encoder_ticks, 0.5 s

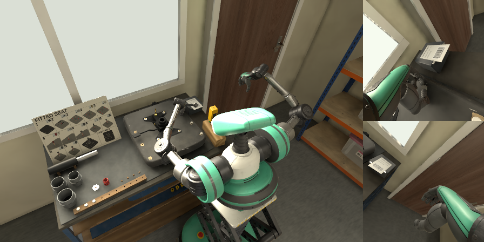R joints 92 84 -43 112 -106 92 -152, 494 -417 1055, 2 -14 -99, 99 -13 4, 55, tips 15 12 125, 21 82 126, 4 82 126, -13 83 122, -28 85 109. L joints 86 8 -63 64 52 -63 14, 681 -65 840, 5 -2 -100, -81 58 -5, 4, tips 17 -33 106, 19 -59 108, 7 -45 63, -10 -43 56, -22 -42 51. Torso joints 150. Base. Camera -296 558 1914, 60 -38 -71, -52 -85 2
3090,3003,1556,3324,841,3099,314,55,15,12,125,21,82,126,4,82,126,-13,83,122,-28,85,109,3022,2143,1326,2780,2643,1331,2211,4,17,-33,106,19,-59,108,7,-45,63,-10,-43,56,-22,-42,51,150,0,0,2048

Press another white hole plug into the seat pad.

3092,3001,1557,3321,841,3102,312,56,15,12,125,21,82,126,4,82,126,-12,83,122,-28,85,109,3021,2140,1329,2776,2641,1330,2208,0,19,-50,97,22,-43,98,7,-45,62,-11,-43,56,-21,-41,52,149,0,0,2048
